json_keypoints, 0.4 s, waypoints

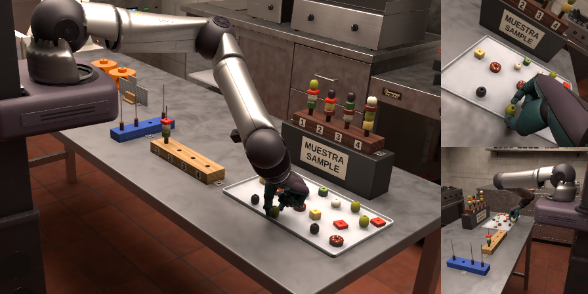R 425 -288 28, -2 21 -98, 99 11 0, 11, tips 15 28 124, 15 65 126, 7 43 74, -10 40 66, -22 39 59. Base. Camera -319 -1090 657, 54 74 -41, 82 -57 5
{"arm": {"points": [427.9, -313.3, 145.2, 409.4, -290.0, 27.9, 440.5, -286.7, 27.8], "thumb": [14.9, 28.1, 124.3], "index": [15.4, 65.5, 125.6], "middle": [6.6, 43.3, 73.9], "ring": [-9.7, 40.4, 66.3], "little": [-21.6, 39.2, 59.3]}, "base": [0.0, 0.0, 0.000]}

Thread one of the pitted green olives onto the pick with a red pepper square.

{"arm": {"points": [427.4, -313.2, 142.1, 411.5, -289.6, 24.8, 437.4, -286.9, 24.8], "thumb": [14.9, 31.9, 124.3], "index": [15.3, 59.5, 125.6], "middle": [6.6, 43.3, 74.0], "ring": [-9.8, 40.4, 66.4], "little": [-21.2, 39.4, 59.1]}, "base": [-0.1, 0.1, 0.000]}
